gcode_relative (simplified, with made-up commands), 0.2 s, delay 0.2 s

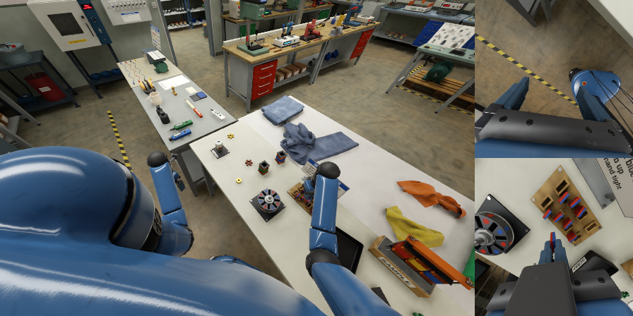R 549 -153 133, 0 0 -100, 46 -89 0, 8. L 342 495 131, 5 4 -100, -7 -100 -5, 94. Base. Camera 100 30 862, 57 25 -78, 40 -92 0

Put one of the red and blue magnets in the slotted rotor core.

T1 G91 G1 X-16.5 Y42.7 Z0.1 A-0.4 B-0.2 C24.6 S0.0
